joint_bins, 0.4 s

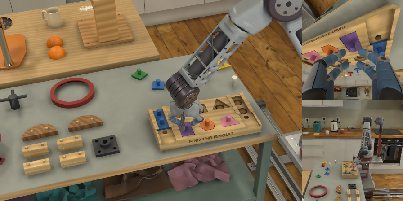R joints 14 24 120 -41 49 40, 689 -228 78, -20 -46 -87, 92 -40 0, 29, tips 18 -23 146, 18 22 146, -18 17 145, -18 -17 145. Torso joints 383. Base. Camera 1068 931 1126, -17 -76 -62, -97 26 -5

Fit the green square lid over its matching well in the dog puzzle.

143 130 117 132 129 111 70 128 128 128 128 128 129 128 129 128 128 127 128 128 128 128 128
